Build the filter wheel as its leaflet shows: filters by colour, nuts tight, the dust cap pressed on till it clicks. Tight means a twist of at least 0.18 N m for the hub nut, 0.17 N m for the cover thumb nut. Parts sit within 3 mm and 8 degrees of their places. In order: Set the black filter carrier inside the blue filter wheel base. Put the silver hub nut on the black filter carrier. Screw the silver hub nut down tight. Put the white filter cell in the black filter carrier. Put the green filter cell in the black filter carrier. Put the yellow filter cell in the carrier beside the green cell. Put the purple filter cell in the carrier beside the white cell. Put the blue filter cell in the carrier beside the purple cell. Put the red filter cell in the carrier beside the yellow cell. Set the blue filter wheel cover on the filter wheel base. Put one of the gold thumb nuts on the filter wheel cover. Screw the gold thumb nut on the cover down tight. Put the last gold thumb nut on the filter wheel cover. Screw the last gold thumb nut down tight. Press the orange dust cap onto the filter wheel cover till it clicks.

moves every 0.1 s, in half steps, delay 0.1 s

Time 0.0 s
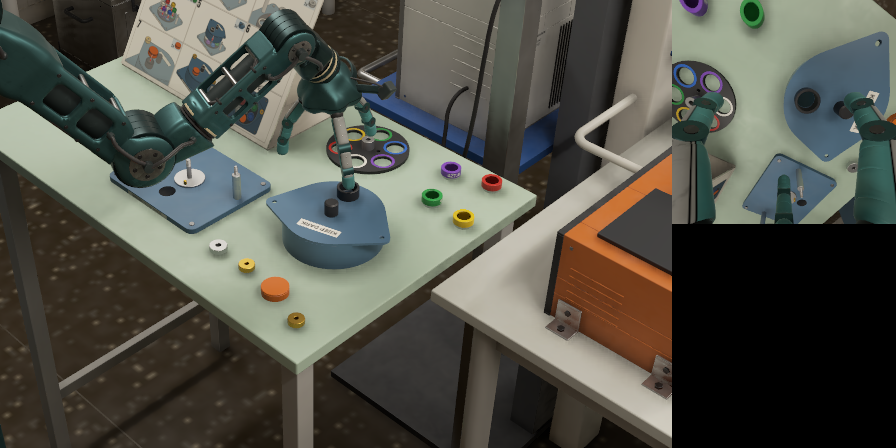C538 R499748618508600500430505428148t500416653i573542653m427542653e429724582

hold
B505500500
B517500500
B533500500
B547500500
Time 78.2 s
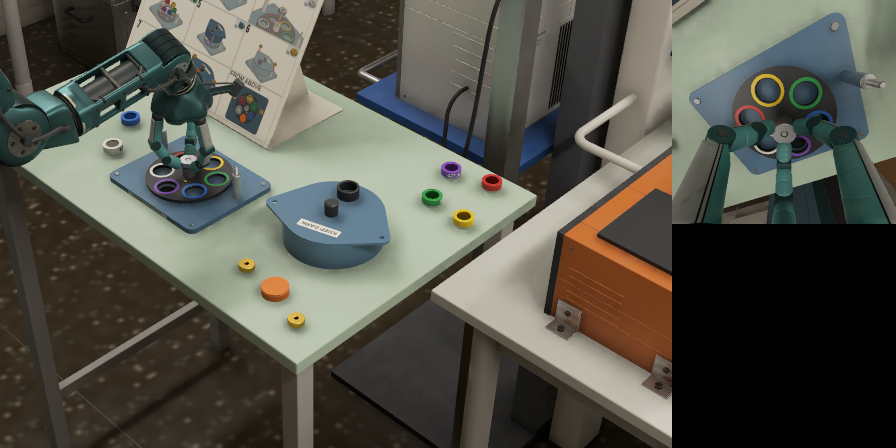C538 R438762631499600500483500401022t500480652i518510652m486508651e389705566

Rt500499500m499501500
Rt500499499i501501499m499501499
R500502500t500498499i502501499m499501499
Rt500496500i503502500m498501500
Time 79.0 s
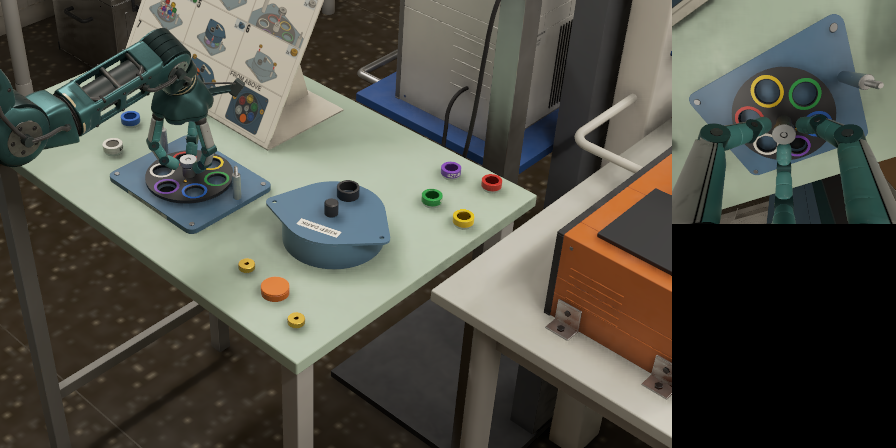C538 R438762631500600500483500402032t500475651i522513652m481511651e389705566

Rm496502501
Ri501501501m497502501
Rt500499500
hold
R502500501
R504500501500492500500t500503500i497498500m502499500
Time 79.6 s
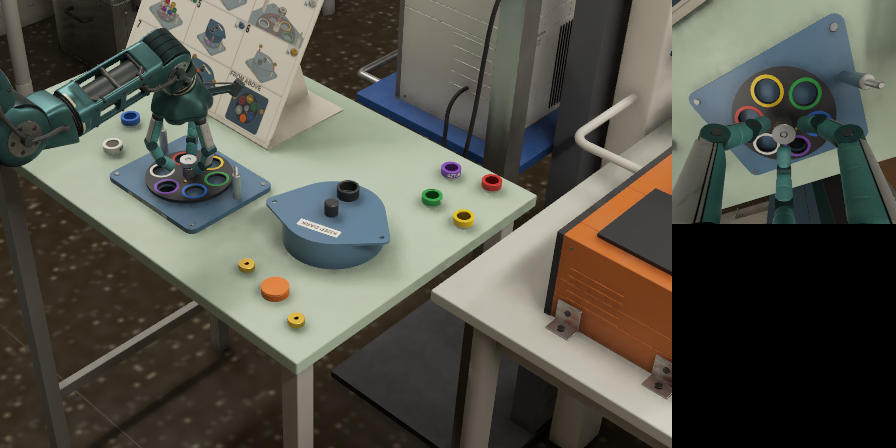C538 R438762631500600500483500401038t500473652i523513653m477513652e389705567

R504500501498456499500t500508500i492496500m507496500
R503502499500422500500t500511500i489494500m510494500
R502500501502436501500t500511500i493496500m510494500
R500502500t500499500i500500499m504498500
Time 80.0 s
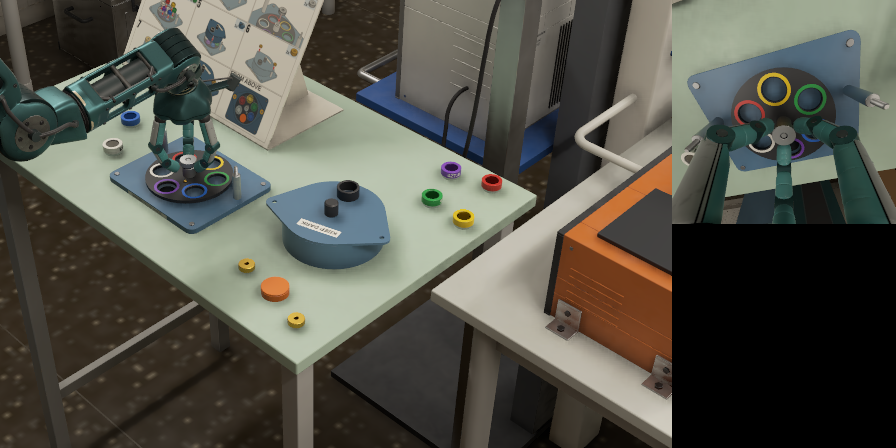C538 R439762631500600500518500402024t500480653i518510654m483510653e394702569

Rt500505497i491495495m507496496
R499504497500506500500t500513493i480489489m517490489
R500502500500532500500t500521489i473485483m524486484
R500500500498562499500t500521489i473484483m524486484
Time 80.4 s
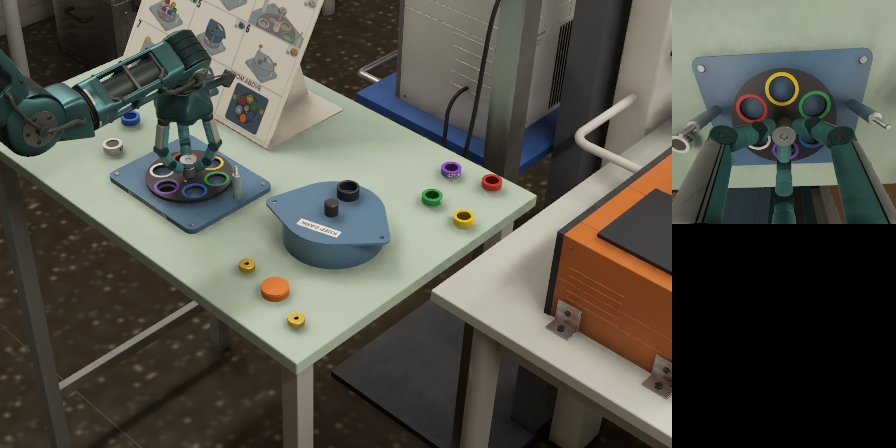C538 R439762631500600500520500402022t500480652i517510653m484509652e393703569

R500500500500570500500t500522488i472484481m526485482
R498500499500560500500t500524487i471483479m528484480
R498498499500546500500
R501498503501534498500m525485482
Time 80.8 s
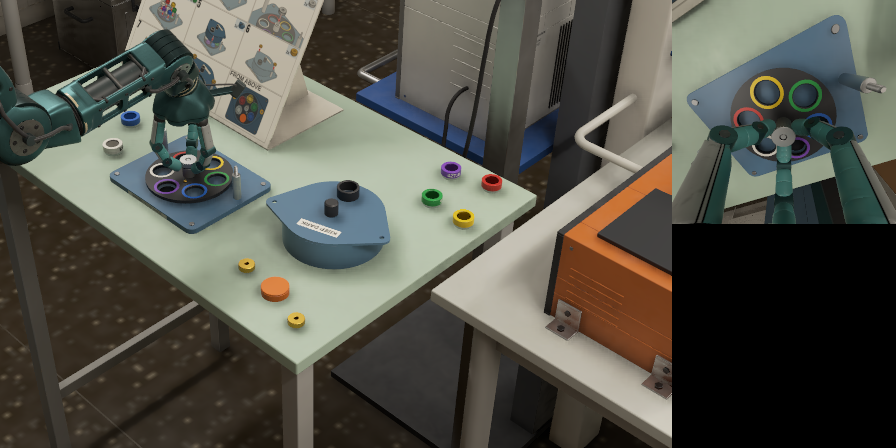C538 R438762631499600500476500403021t500479652i517510653m486508651e388705566

R504500501501520498500
hold
hold
hold
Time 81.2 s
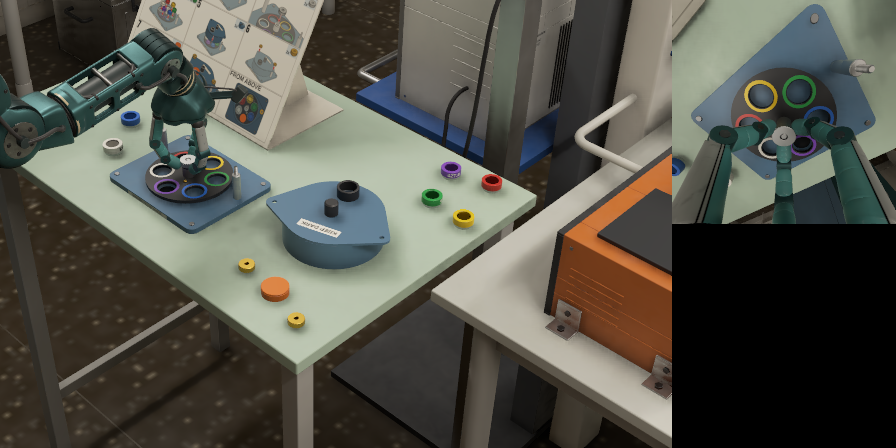C538 R438762631500600500464500407021t500481652i517510652m485509651e387705566

R502500501500514500500
R502500501500526500500
R500500500500522500500
hold
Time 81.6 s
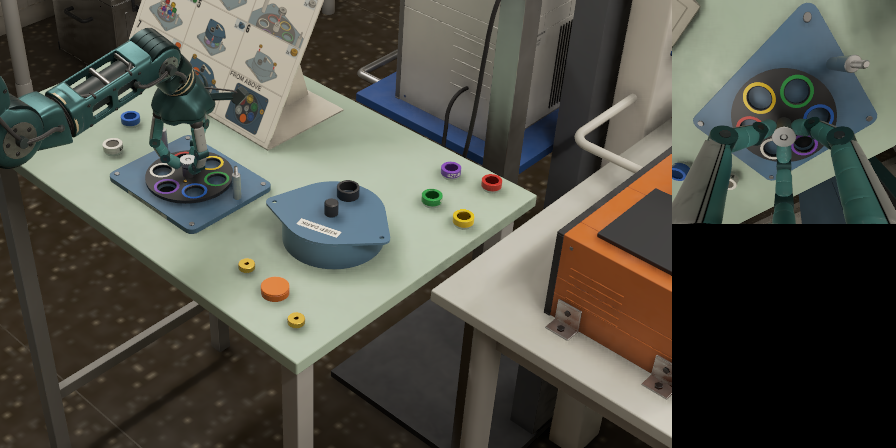C538 R439762631500600500455500411021t500481652i516510652m485509651e387705566

Ri471482480
hold
Ri471482480
Ri471482479
Ri471482479
Ri471482480
Rt500518491i477486486m521488487
Rt500506497i492495496m507496496
Rt500499500i501500500m499500500
Rt500499500
Rt500499500i501501500m499501500
Rt500498500i501501500m499501500
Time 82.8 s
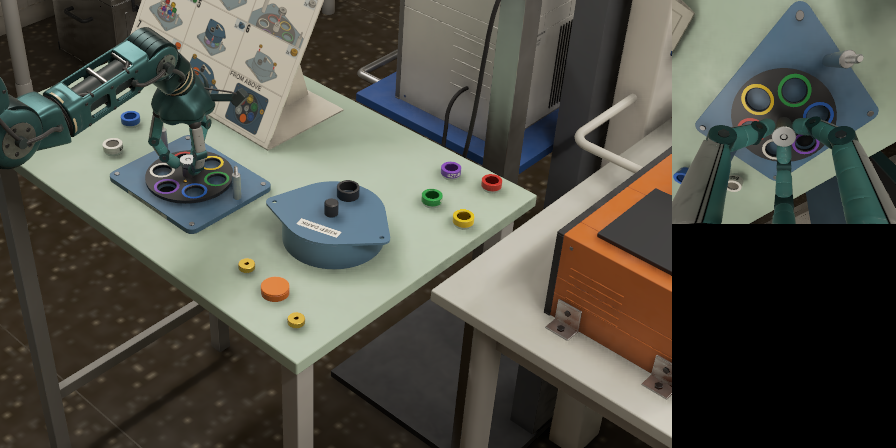C538 R439762631500600500453500412026t500478652i519511653m482510652e387706566

Rt500495500i505503500m495503500
Rt500494500i506503499m494503500
Rt500496500
Ri502501500
R501496498
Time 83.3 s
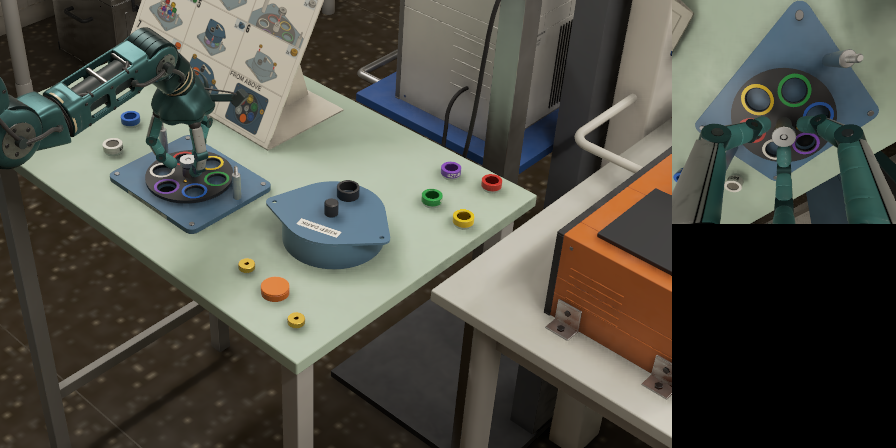C538 R439762631500600500453500412038t500473652i524514652m477513652e386706566

R501482498
R498466499t500497500i502501500m497502501
R492454504506496496500t500496500i503502500m496502501
R482452509511490491500
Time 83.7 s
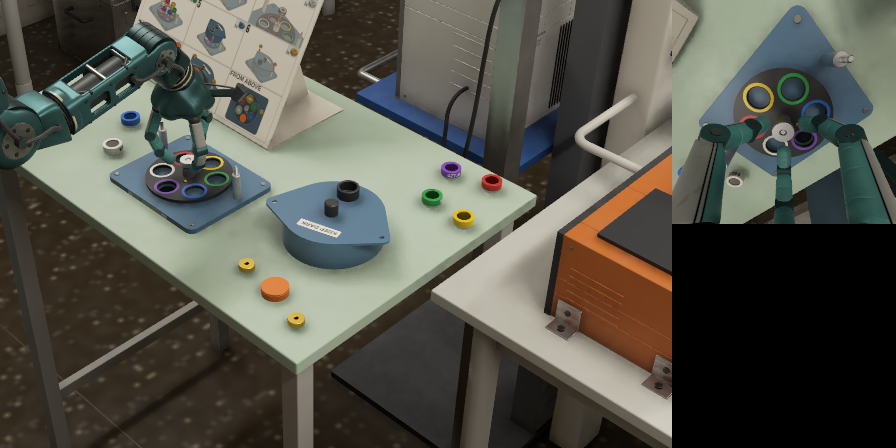C538 R438757631500600501453501412041t500471652i525514653m475514652e386706565

R469468517517486487500m498501500
R455486527522484486500
R442494533522480484500
R434494539520476484500
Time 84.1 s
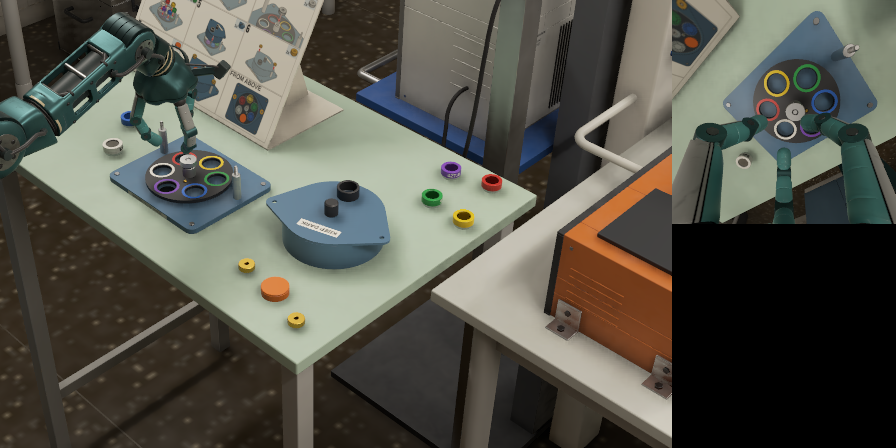C538 R431752636509599514463517409046t500469652i527516653m473516653e378709559

R425500546512474489500
R421508552501472496500
R427516553489472502500
R437518550480474508500
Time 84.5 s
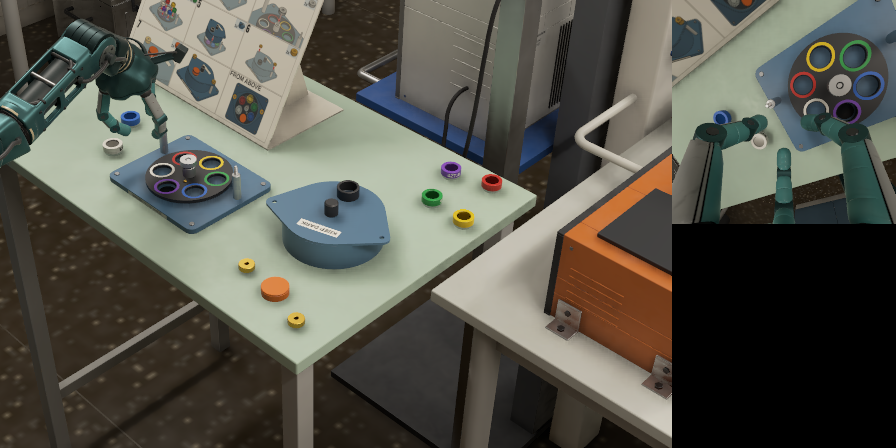C538 R416752646512597522483524404046t500469652i527516653m473516653e375709560

R445518543475478513500
R454516535475482513500
R468522525480486510500
R480530514485490508500
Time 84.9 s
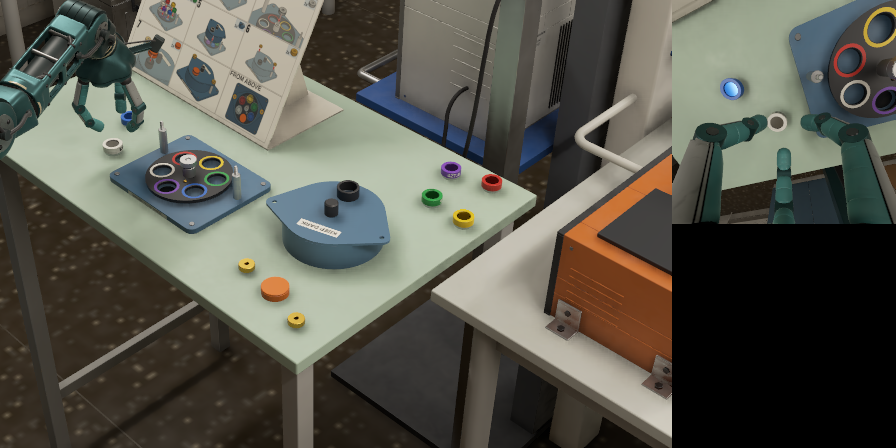C538 R405756654503600505496506400046t500469652i527516653m473516653e378705573

R490528505492494504500
R497520501497498501500
R500510500
hold
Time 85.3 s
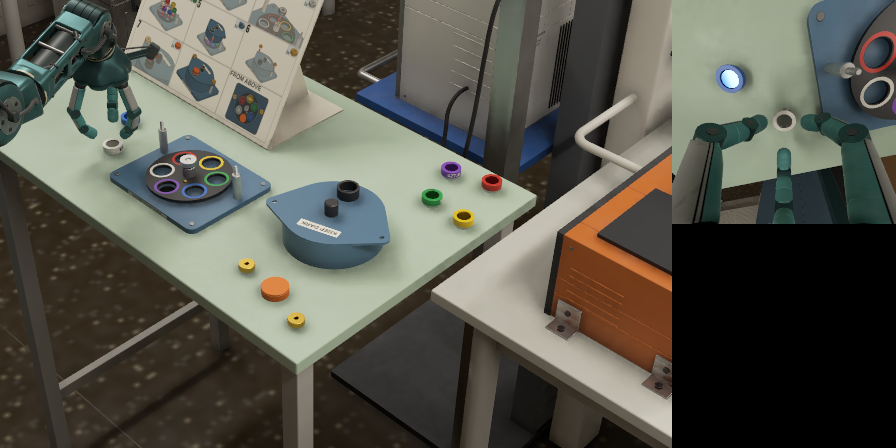C538 R403761655500600500500500400046t500469652i527516653m473516653e379704576

hold
R501512498
R501524498
R500532500
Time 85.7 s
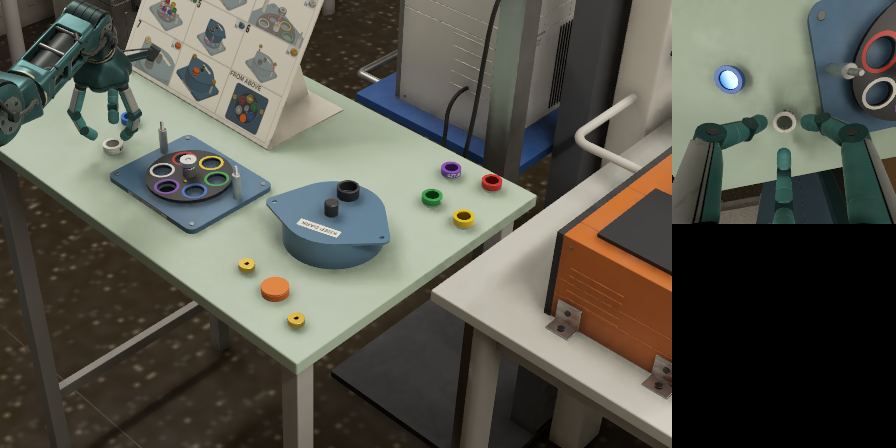C538 R403763655500600500500500400046t500469652i527516653m473516653e379704575

R500530500500498500500t500503500i497498500m503498500
R500522500t500504499i495497498m505497498
R500514500t500502500i498499500m502499500
Rt500503499i496497499m504497499
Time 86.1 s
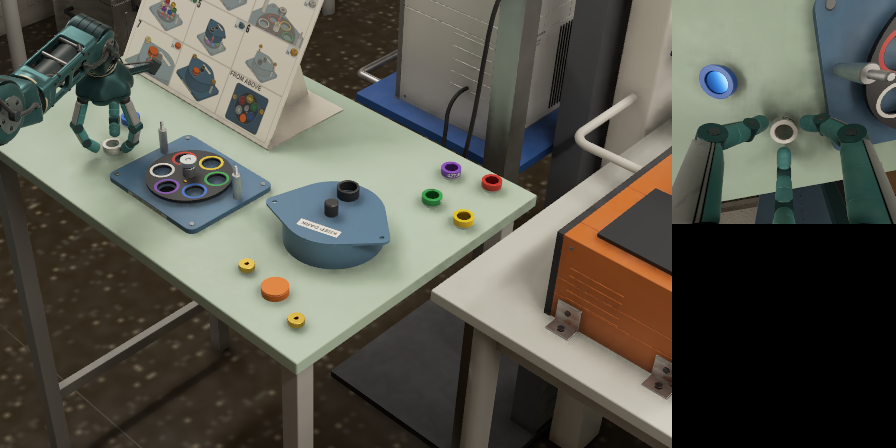C538 R403769655500600500500500400039t500472652i524514652m476514652e379704576

Rt500500501i501500501m499500501
hold
Rt500504501i497498501m503498501
Rt500505500
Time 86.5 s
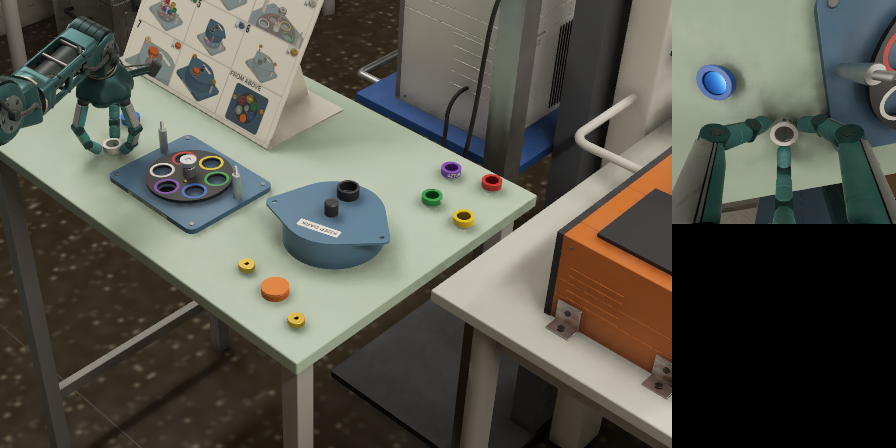C538 R403769655500600500501500400038t500473653i523514653m477514653e379704576

Rt500505500i495497500m505497500
Rt500505498i494497497m506497497
Rt500508496i490494495m510494495
Rt500508496
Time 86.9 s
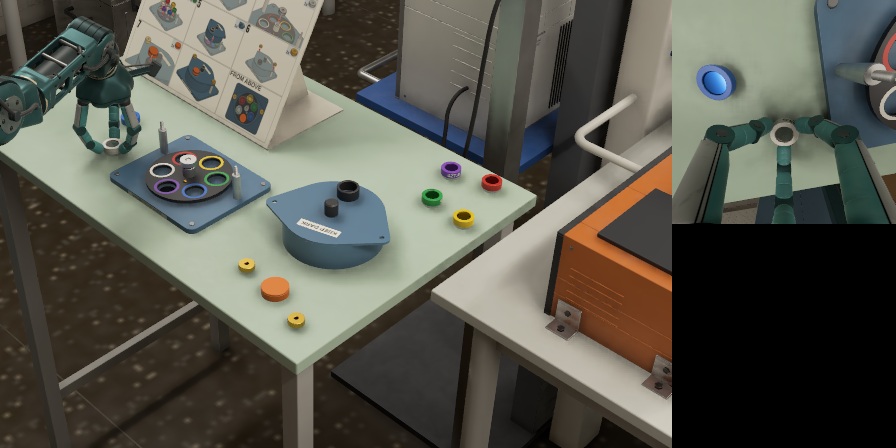C538 R403769655500600500500500400030t500477652i520512652m480512652e379704576

Rt500507497i491495496m508495496
Rt500508497i490494495m510494495
Rt500509497i488493495m511494495
hold
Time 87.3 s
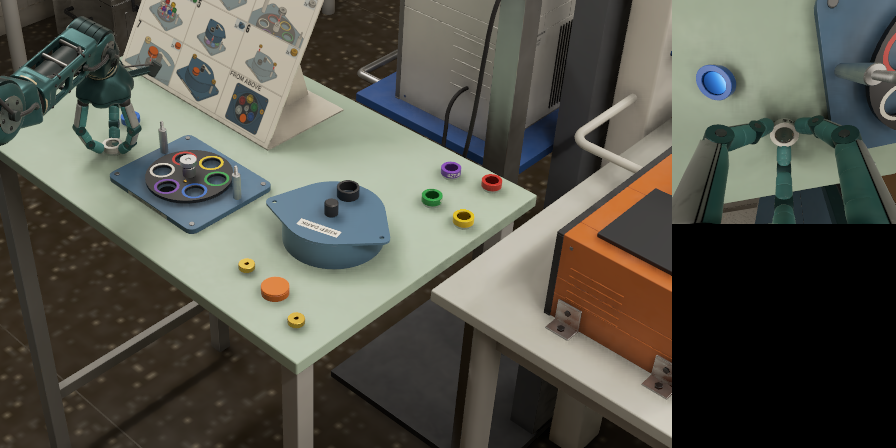C538 R403769655500600500500500400029t500477652i520512652m480511652e379704576

Rt500509496i488493494
R500490500
R500470500500502500500i489494495
R506458496505504497500
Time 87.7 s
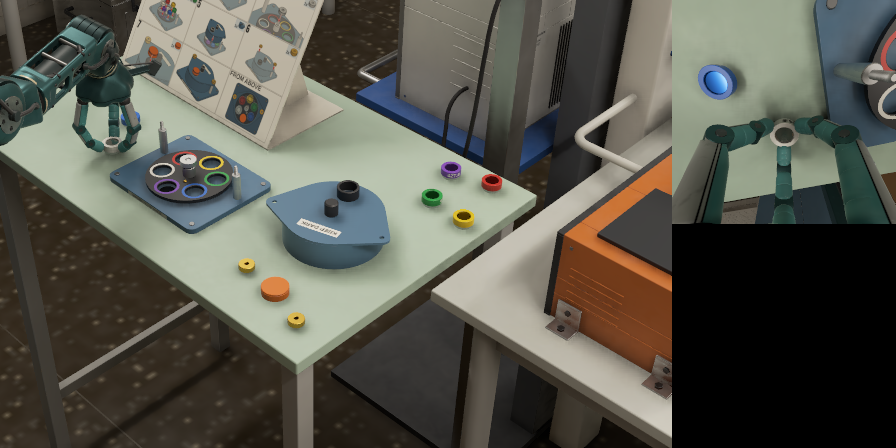C538 R403768655500600500500500400029t500477652i520512652m480511652e379704576

R512454489514506496500i488493494m512493494
R523464476522510492500t500510496i487493494
R533478465527514490500
R547484455525518489500
